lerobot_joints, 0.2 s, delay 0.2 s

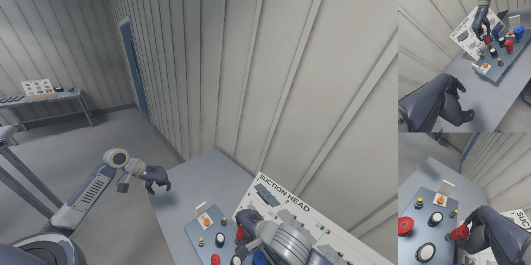R joints 63 46 -106 124 25 -72 34, 377 -80 174, 0 0 -100, 87 49 0, 15, tips 15 26 125, 15 70 125, 6 43 72, -10 41 64, -21 39 58. L joints 79 54 -70 103 83 -87 -44, 418 275 242, 0 0 -100, -50 86 0, 29, tips 15 -16 124, 15 -77 125, 6 -44 74, -10 -40 66, -21 -39 60. Torso joints 733. Base. Camera 119 23 765, 82 21 -54, 25 -97 0
{"right_j1.pos": 62.6, "right_j2.pos": 45.6, "right_j3.pos": -105.7, "right_j4.pos": 124.5, "right_j5.pos": 24.9, "right_j6.pos": -72.3, "right_j7.pos": 33.8, "right_grip.pos": 16, "right_thumb_x.pos": 15.2, "right_thumb_y.pos": 26.3, "right_thumb_z.pos": 124.6, "right_index_x.pos": 15.0, "right_index_y.pos": 70.1, "right_index_z.pos": 125.1, "right_middle_x.pos": 6.3, "right_middle_y.pos": 43.2, "right_middle_z.pos": 72.1, "right_ring_x.pos": -9.9, "right_ring_y.pos": 40.7, "right_ring_z.pos": 64.1, "right_little_x.pos": -20.9, "right_little_y.pos": 39.3, "right_little_z.pos": 58.1, "left_j1.pos": 78.6, "left_j2.pos": 53.7, "left_j3.pos": -70.4, "left_j4.pos": 103.0, "left_j5.pos": 83.1, "left_j6.pos": -87.3, "left_j7.pos": -44.1, "left_grip.pos": 30, "left_thumb_x.pos": 15.2, "left_thumb_y.pos": -16.1, "left_thumb_z.pos": 124.0, "left_index_x.pos": 15.2, "left_index_y.pos": -76.9, "left_index_z.pos": 125.3, "left_middle_x.pos": 6.4, "left_middle_y.pos": -43.8, "left_middle_z.pos": 74.1, "left_ring_x.pos": -9.6, "left_ring_y.pos": -40.2, "left_ring_z.pos": 66.2, "left_little_x.pos": -20.8, "left_little_y.pos": -38.8, "left_little_z.pos": 59.8, "t1.pos": 732.7, "forward.pos": 0.0, "left.pos": 0.0, "turn_left.pos": 0.0}

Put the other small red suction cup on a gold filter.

{"right_j1.pos": 63.4, "right_j2.pos": 45.1, "right_j3.pos": -107.5, "right_j4.pos": 123.4, "right_j5.pos": 23.6, "right_j6.pos": -70.9, "right_j7.pos": 33.7, "right_grip.pos": 13, "right_thumb_x.pos": 15.2, "right_thumb_y.pos": 28.4, "right_thumb_z.pos": 124.3, "right_index_x.pos": 15.8, "right_index_y.pos": 67.4, "right_index_z.pos": 124.9, "right_middle_x.pos": 6.2, "right_middle_y.pos": 43.2, "right_middle_z.pos": 72.8, "right_ring_x.pos": -10.0, "right_ring_y.pos": 41.0, "right_ring_z.pos": 64.0, "right_little_x.pos": -21.4, "right_little_y.pos": 39.2, "right_little_z.pos": 58.6, "left_j1.pos": 78.6, "left_j2.pos": 53.7, "left_j3.pos": -70.4, "left_j4.pos": 103.0, "left_j5.pos": 83.1, "left_j6.pos": -87.3, "left_j7.pos": -44.1, "left_grip.pos": 31, "left_thumb_x.pos": 15.3, "left_thumb_y.pos": -16.1, "left_thumb_z.pos": 124.0, "left_index_x.pos": 15.4, "left_index_y.pos": -77.7, "left_index_z.pos": 125.1, "left_middle_x.pos": 6.4, "left_middle_y.pos": -43.0, "left_middle_z.pos": 73.7, "left_ring_x.pos": -9.7, "left_ring_y.pos": -40.2, "left_ring_z.pos": 66.3, "left_little_x.pos": -20.6, "left_little_y.pos": -38.8, "left_little_z.pos": 59.9, "t1.pos": 732.7, "forward.pos": -0.1, "left.pos": 0.1, "turn_left.pos": 0.0}
